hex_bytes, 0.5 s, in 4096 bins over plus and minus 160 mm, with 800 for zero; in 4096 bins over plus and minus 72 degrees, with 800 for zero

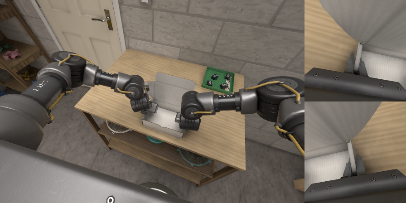R 184 644 373, 19 84 50, 93 1 -36, 9. L -9 645 455, 19 86 48, 93 0 -36, 9. Base. Head 15 52. Camera 667, 0 79 61, 100 0 0

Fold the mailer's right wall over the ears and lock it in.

8C28437028067C2807EDB88F84976F8067E9801FFF7FE800801800800
